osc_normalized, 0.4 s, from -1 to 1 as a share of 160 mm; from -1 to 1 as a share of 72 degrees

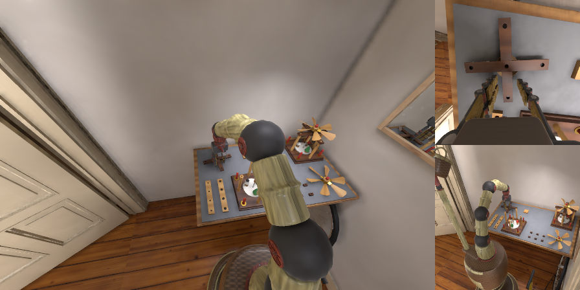R 642 193 55, 0 0 -100, 34 -94 0, 48. Base. Camera 59 196 825, 69 1 -72, 2 -100 0

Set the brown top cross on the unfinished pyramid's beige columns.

[0.000, -0.001, -0.043, 0.000, 0.000, 0.000, 0.27, 0.000, 0.000, 0.000]
